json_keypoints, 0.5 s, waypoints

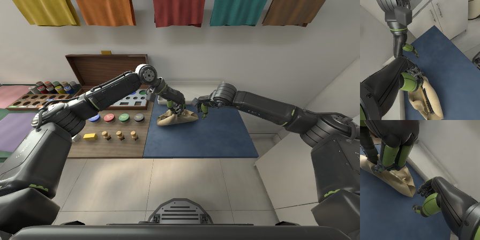R 543 -113 875, 1 1 -100, 96 27 1, 34, tips 15 23 125, 21 72 125, 4 72 125, -12 72 121, -28 74 109. L 505 18 916, 0 1 -100, -9 100 1, 0, tips 15 -45 122, 21 -57 125, 4 -54 124, -13 -51 122, -27 -53 109. Base. Head 0 49. Camera 102 0 1328, 66 0 -75, 0 -100 0
{"right": {"points": [541.8, -113.5, 995.0, 516.7, -119.7, 874.8, 568.8, -105.4, 875.3], "thumb": [15.2, 22.6, 124.7], "index": [21.5, 71.5, 125.0], "middle": [3.6, 71.7, 125.5], "ring": [-12.1, 71.5, 121.1], "little": [-27.7, 73.9, 108.9]}, "left": {"points": [504.4, 17.3, 1035.5, 503.9, 28.1, 915.6, 505.7, 8.2, 915.4], "thumb": [14.6, -45.0, 122.0], "index": [21.0, -56.6, 125.4], "middle": [3.9, -54.5, 123.8], "ring": [-12.8, -51.1, 121.5], "little": [-27.2, -53.2, 108.8]}, "base": [0.0, 0.0, 0.000], "head": [0.002, 0.850]}

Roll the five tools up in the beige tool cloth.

{"right": {"points": [541.9, -113.3, 995.0, 516.7, -119.6, 874.7, 569.0, -105.3, 875.2], "thumb": [15.1, 22.3, 124.7], "index": [21.5, 71.6, 124.9], "middle": [3.6, 71.8, 125.4], "ring": [-12.1, 71.6, 121.1], "little": [-27.6, 74.0, 108.8]}, "left": {"points": [463.1, 13.2, 1019.8, 462.5, 23.0, 899.8, 464.6, 3.0, 899.8], "thumb": [16.7, -53.9, 118.6], "index": [20.6, -47.2, 122.2], "middle": [4.0, -52.9, 123.0], "ring": [-12.8, -51.6, 121.5], "little": [-27.1, -53.2, 108.8]}}
